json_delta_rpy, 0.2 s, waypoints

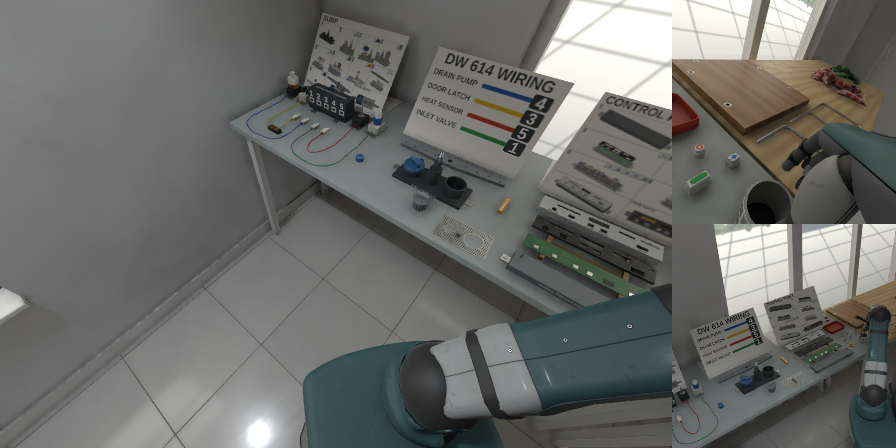R -6 -668 78, 29 -18 -94, -54 -84 0, 47, tips 15 5 124, 15 89 126, 6 44 74. Base. Camera 14 159 657, 61 -11 -78, -18 -98 0

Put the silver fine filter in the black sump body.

{"arm": {"position": {"x": -0.9, "y": 1.1, "z": -7.1}, "rotation": {"roll": 0.0, "pitch": 0.2, "yaw": 0.0}, "grip": 0.43, "thumb": {"thumb_x": 0.0, "thumb_y": 6.0, "thumb_z": 1.0}, "index": {"index_x": 0.0, "index_y": -4.0, "index_z": 0.0}, "middle": {"middle_x": 0.0, "middle_y": 0.0, "middle_z": -0.7}}}
